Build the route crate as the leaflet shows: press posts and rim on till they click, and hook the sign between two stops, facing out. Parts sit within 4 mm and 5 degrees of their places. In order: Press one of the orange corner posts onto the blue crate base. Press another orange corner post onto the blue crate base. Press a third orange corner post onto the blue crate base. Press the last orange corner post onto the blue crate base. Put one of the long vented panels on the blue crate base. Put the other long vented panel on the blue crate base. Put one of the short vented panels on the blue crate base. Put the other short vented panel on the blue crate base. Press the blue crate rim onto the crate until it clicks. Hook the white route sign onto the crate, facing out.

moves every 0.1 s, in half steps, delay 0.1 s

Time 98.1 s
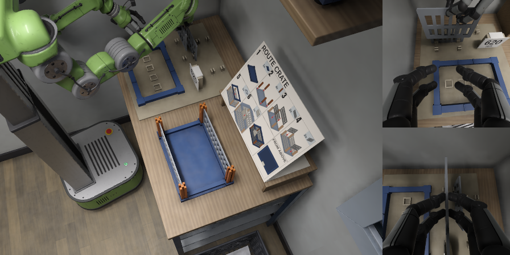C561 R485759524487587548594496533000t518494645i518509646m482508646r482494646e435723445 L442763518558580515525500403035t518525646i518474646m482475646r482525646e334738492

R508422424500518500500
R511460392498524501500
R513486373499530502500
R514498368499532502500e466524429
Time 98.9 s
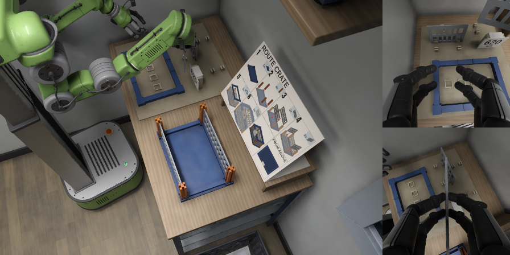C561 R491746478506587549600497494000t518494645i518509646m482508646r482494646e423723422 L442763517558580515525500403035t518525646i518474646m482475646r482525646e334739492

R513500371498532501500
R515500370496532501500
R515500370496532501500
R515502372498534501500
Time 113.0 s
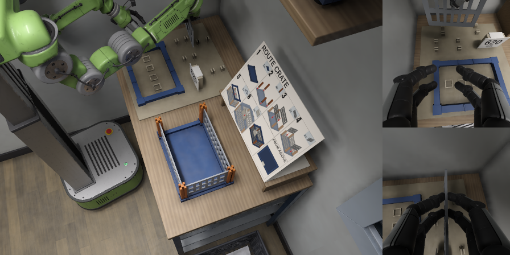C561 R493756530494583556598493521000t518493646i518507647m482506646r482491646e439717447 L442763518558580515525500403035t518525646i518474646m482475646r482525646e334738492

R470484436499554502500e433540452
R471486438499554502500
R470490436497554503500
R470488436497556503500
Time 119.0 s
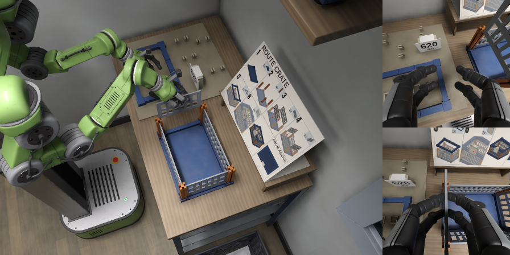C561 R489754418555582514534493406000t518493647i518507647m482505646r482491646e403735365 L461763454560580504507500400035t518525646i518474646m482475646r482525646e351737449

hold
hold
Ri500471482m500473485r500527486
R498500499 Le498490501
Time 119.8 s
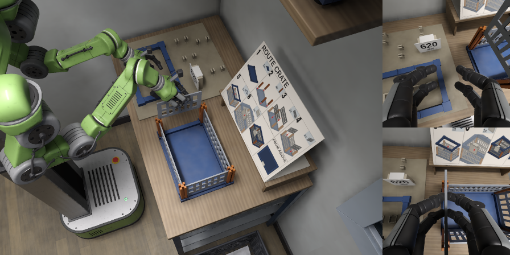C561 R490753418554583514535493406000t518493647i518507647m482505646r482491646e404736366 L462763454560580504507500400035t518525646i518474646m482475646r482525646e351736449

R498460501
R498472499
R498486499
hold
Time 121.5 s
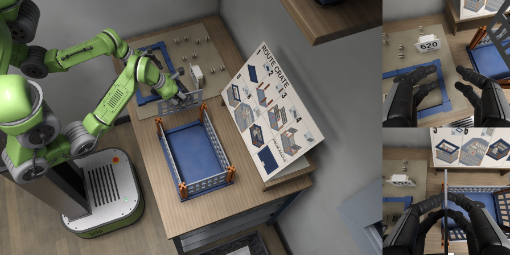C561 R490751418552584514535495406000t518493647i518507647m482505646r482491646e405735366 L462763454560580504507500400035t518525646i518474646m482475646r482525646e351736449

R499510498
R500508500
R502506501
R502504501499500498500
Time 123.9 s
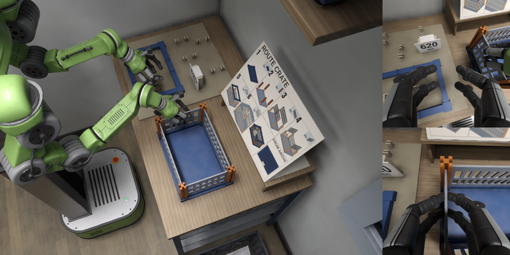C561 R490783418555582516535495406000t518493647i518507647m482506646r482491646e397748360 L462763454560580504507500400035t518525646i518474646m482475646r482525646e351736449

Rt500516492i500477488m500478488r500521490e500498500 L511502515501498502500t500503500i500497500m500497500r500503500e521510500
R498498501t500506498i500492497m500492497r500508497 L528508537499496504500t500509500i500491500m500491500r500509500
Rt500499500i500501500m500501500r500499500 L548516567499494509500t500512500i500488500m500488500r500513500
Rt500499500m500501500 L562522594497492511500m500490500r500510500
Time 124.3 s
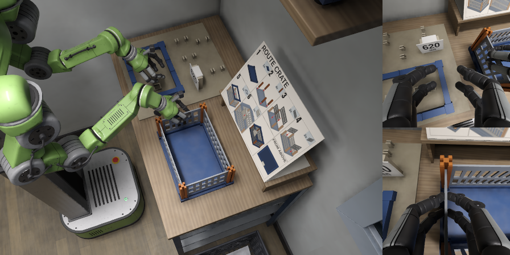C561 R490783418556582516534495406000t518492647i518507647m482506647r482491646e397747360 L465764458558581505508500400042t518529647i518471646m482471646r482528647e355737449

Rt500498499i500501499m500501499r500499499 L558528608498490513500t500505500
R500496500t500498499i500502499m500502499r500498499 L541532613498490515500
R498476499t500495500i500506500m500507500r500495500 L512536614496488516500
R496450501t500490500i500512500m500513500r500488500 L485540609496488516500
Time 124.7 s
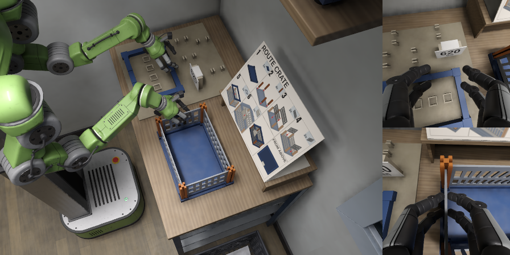C561 R490783418555582516534495406004t518490646i518510647m482508646r482489646e397747360 L477771480549587506515498401060t518538647i518462646m482462646r482538647e375735454

R489420512499500502500t500486500i500515500m500516500r500485500 L458540601498488515500
R477404528499500509500t500484500i500517500m500517500r500482500e533472532 L436542593498488515500
R454432562495500518500t500483500i500518500m500518500r500482500 L421544583500490515500
R436478593493502525500t500487500i500514500m500514500 L410544576500490515500
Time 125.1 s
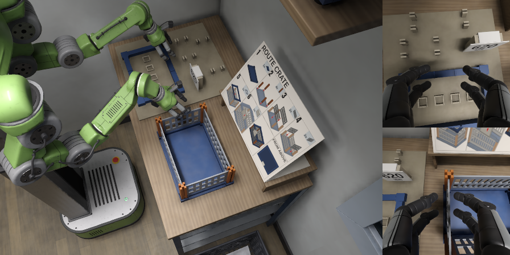C561 R489771420554582516535495406029t518477647i518522647m482522646r482476646e400743363 L471779500539592507522497403060t518538647i518462646m482462646r482538647e379735460

R431522603494502527500r500493500 L405544571498490515500
R434552598496500526500 L405542565498490515500
R438576586495500525500 L413536556500492513500
R444588576496500522500 L426530546499494511500
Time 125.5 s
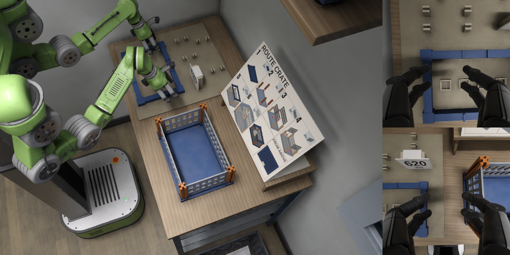C561 R475769439539591511534497406059t518462647i518538647m482537646r482462646e407737375 L451789517529596507529498404060t518538647i518462646m482462646r482538647e374737462

R451586565498500520500 L447520533500494508500
R460578554499500517500 L468510518500496506500
R475560535501500510500 L485504507
R488540514502500506500
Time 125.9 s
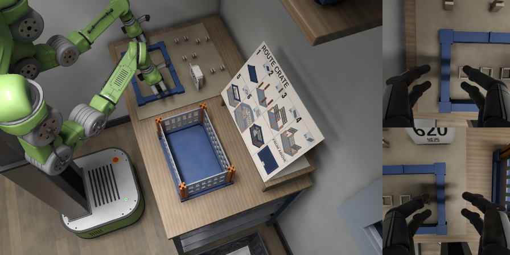C561 R463789456524597507534498406060t518462647i518538647m482538646r482461646e409737386 L437795527522597507534499406060t518538647i518462646m482462646r482538647e372737464

R495520504
hold
hold
hold
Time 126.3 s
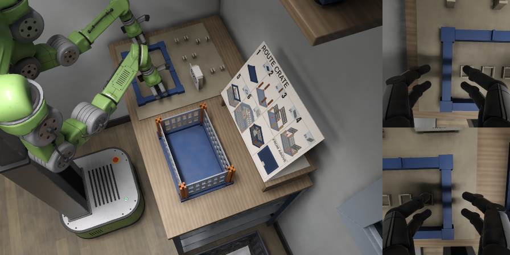C561 R461795459521598507534499406060t518462647i518538647m482538646r482461646e410738387 L436795527521598507534500406060t518538647i518462646m482462646r482538647e373737464

R498516494t500503500i500497500m500497500r500503500 L499516496t500497500i500503500m500503500r500497500
R500534492t500509500i500492500m500492500r500508500 L499534496t500492500i500508500m500508500r500492500
R500542492t500512500i500488500m500488500r500512500 L501542496501500498500t500488500i500512500m500512500r500488500
R500540494t500512500i500488500m500488500r500512500 L501540496t500488500i500511500m500512500r500488500
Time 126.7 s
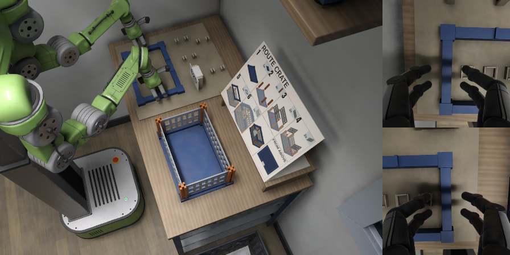C561 R461798458521598507534500406057t518464647i518537647m482537646r482463646e410739386 L436798527521598507534500406057t518537647i518464646m482463646r482537647e372739464

R498532494t500512500i500488500m500488500r500512500 L499532496t500488500i500511500m500512500r500488500
R499520496t500512500i500488500m500488500r500511500 L499520498t500488500i500511500m500512500r500488500
R499510498t500506500i500489500m500489500r500511500 L497510497t500490500i500511500m500511500r500489500
Rt500506498i500492497m500494498r500507498 L497504497t500499500i500504500m500505500r500495500
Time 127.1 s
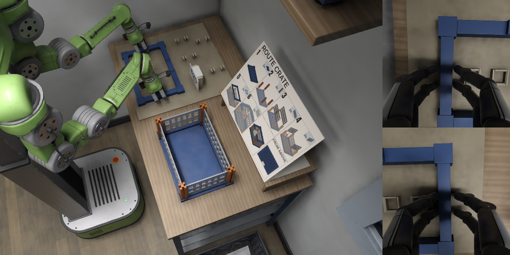C561 R461806458521597508534500406025t518480647i518521647m482521646r482479646e410741386 L436806527522597507534500406025t518519647i518479646m482479647r482521647e372741464

Rt500517492i500479489m500480490r500521490 Lt500497499m500502499r500498499
R501504496t500528485i500466479m500466479r500536479 Lt500486494i500517493m500518492r500481492
Rt500529483i500464477m500464477r500538477 Lt500474487i500532483m500533482r500466482
R499502496499500498500t500528484m500465478r500537478 Lt500467482i500541474m500542474r500457473
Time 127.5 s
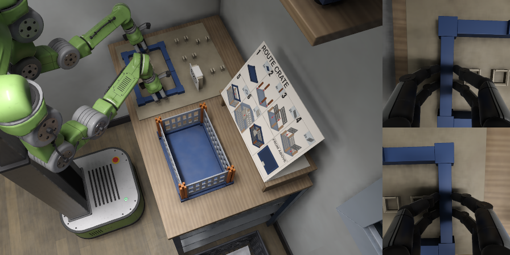C561 R461806458521597508534500406018t518482646i518516645m482516645r482482645e410742386 L437806526522597508534500406020t518518647i518482646m482482646r482518647e372741463

Li500540475m500541475r500459475
R499500496500500500500m500465479r500536479 Lt500469483
hold
hold
R501480496 L498482499
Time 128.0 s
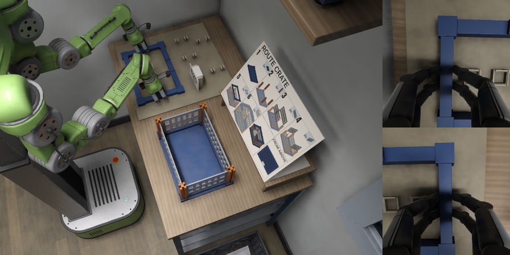C561 R461806458521597508534500406017t518483645i518516645m482516645r482483645e409742386 L437807526522597508534500406017t518516646i518483646m482483646r482517646e372741463

R501456491 L498458494
R509424474 L508424479
R518404450 L518402455e500484485
R530400428 L529398430e501498483
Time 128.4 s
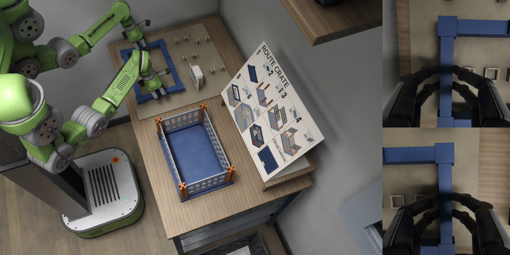C561 R462801457521597508535500406017t518483645i518516645m482516645r482482645e409740384 L437801525522597507534500406017t518516646i518483646m482484646r482517646e371739462

R536410414 L535408416e506502486
R541414408 L538414411e512498490
R541416408e506488471 L540416411e519492492
R544424403e509498474 L542426406e523490493
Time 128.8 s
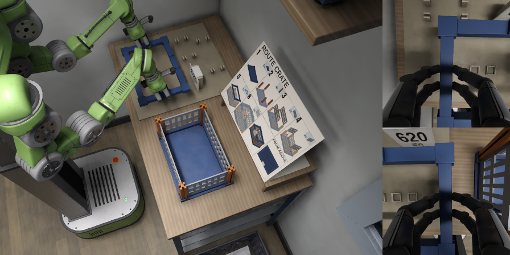C561 R469778439522597509534501406017t518483645i518516645m482516645r482482645e408734376 L445779508522597508534500406017t518516646i518483646m482484646r482517646e371739458

R548438396e511502474 L544440399e527492492
R550456389e508498470 L548456391e528490487
R550476382e508500470 L551474386e528488483
R551488380e508500470 L550488384e530486480
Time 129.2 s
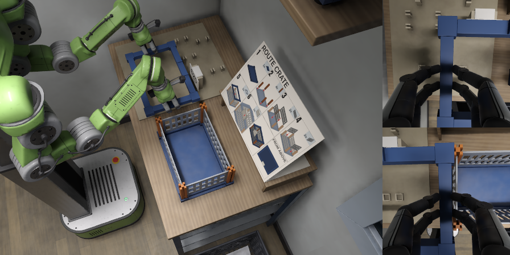C561 R478766421521597509535501406017t518483645i518516645m482516645r482482645e410735369 L453767490522597508534500406017t518516646i518483646m482484646r482517646e376737455

R551496380e505498484 L550496382e533488479
R552500382 L550500382e537490476
R552500382 L550500384e544488474
R550498382 L550498384e545478469
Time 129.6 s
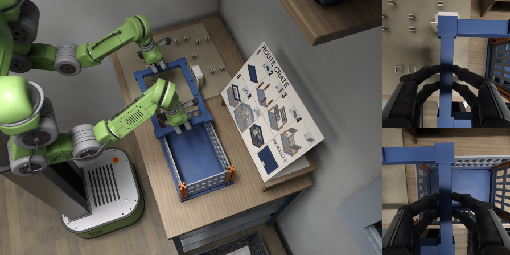C561 R491765392521597509535501406017t518483645i518516645m482516645r482482645e412735363 L466765461522597508534500406017t518516646i518483646m482484646r482517646e382735451

R550498382t500528485i500465479r500537478 L550498384e548476466
R550500382 L548500385e553478461
R548500385e524500484 L547500387e556482458
R544502397 L542502399e552486459
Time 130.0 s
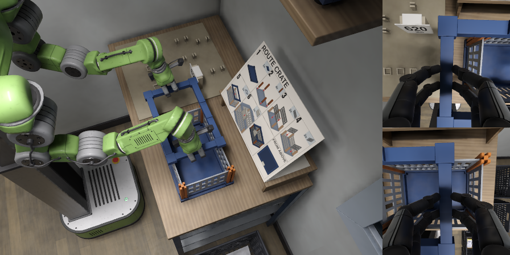C561 R501765370521597509535501406017t518483645i518516645m482516645r482482645e419735357 L477765439521597508534500406017t518516646i518483646m482484646r482517646e393730443

R537508416 L535510416
R521516445498502499500 L522518447
R508518477 L508518479
R501510496 L497512497
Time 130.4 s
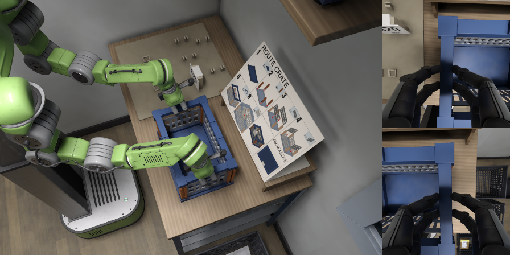C561 R511767349520598509534501406017t518483645i518516645m482516645r482482645e426734352 L486768418521597508534501406017t518516646i518483646m482484646r482517646e402728435

L495502504
L497498505500500500500
hold
hold
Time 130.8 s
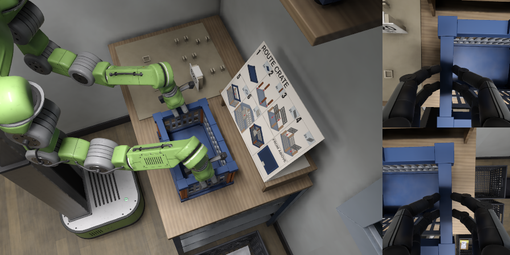C561 R511770348521597508534500406017t518483645i518516645m482516645r482482645e426735352 L487770416521597508534500406017t518516646i518483646m482484646r482517646e402729435

R499498502
R499500502 L495500506
R497506505501500498500 L495504506
R497510503 L497510505
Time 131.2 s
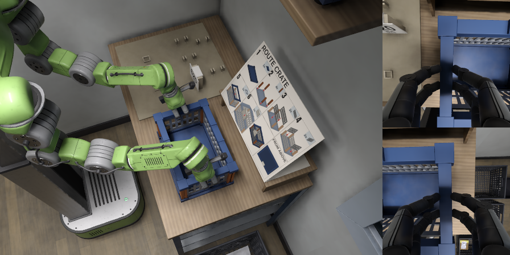C561 R512770348521597508534500406017t518483645i518516645m482516645r482482645e426735352 L487771416521597508533500406017t518516646i518483646m482484646r482517646e402729435

R499514502 L497514505
R499514502 L497514505
R498514501 L497514503
R498518501 L497518503
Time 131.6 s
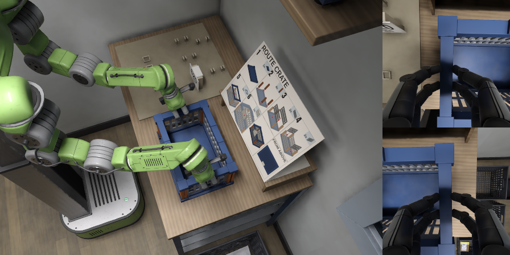C561 R511773348522597509534501406017t518483645i518516645m482516645r482482645e425737352 L487773417522597508533500406017t518516646i518483646m482484646r482517646e402730435

R500516500 L499518502
R500522500 L497522503
R500522500
R500518500 L499518502
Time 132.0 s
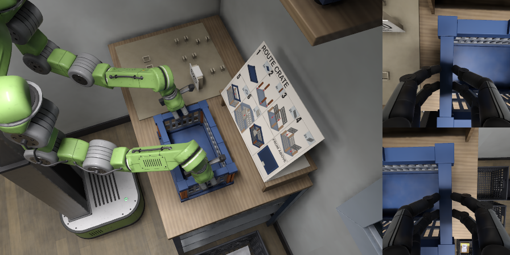C561 R511775348523597509534500406017t518483645i518516645m482515644r482482645e425738352 L487775417523597507534499406017t518516646i518483645m482484645r482517646e402731435

R500508500 L499508502
R500498500 L499498502
R500488500 L499488502
R500482500 L499482502
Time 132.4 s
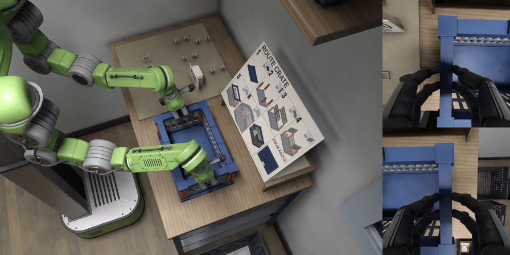C561 R511775348522597509534501406017t518482645i518516645m482515644r482482645e425737352 L487775417522597508533500406017t518516646i518483645m482484646r482517646e402731435

R500480500 L497480503
hold
hold
R495488504
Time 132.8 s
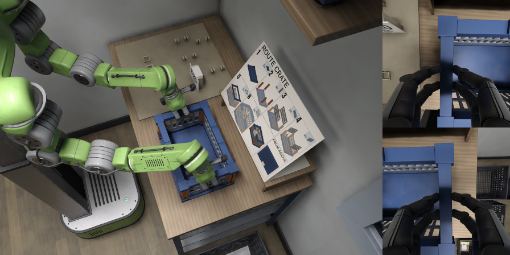C561 R512774348521597509534501406017t518482645i518516645m482515645r482482645e425736352 L487774416521597508533500406017t518517646i518484645m482484646r482517646e402730435

hold
hold
hold
hold
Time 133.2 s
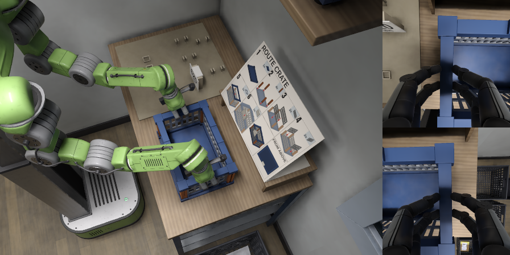C561 R511774348521597509534501406017t518483645i518516645m482516645r482482645e425736352 L487773416521597508533500406017t518517646i518484645m482484646r482517646e402730435

hold
R497496503t500522490i500472485m500472486r500529486 L495498504t500476489i500532483m500532484r500468484
R497502503t500508497i500490496m500490496r500511496 L497506503t500492497i500512496m500512496r500488496
R499502502t500499500i500501500m500501500r500500501 Lt500501500i500499500m500499500r500501500
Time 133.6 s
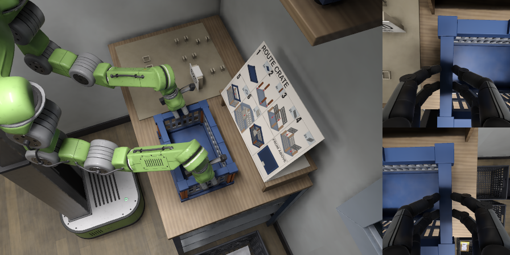C561 R511774348521597509534501406017t518482646i518516645m482516645r482482645e425737352 L487774416521597508534500406017t518517646i518483646m482484646r482517646e402730435

Rt500499500r500499500 L497496503t500501500
Rt500499500i500501500m500501500r500499500 Lt500501500i500499500m500499500r500501500
R499494502t500499500i500502500m500502500r500499499 L499494502t500501499i500498499m500498499r500501499
R497474503t500495499i500507500m500506500r500495499 L499476502t500505500i500494500m500494500r500504500
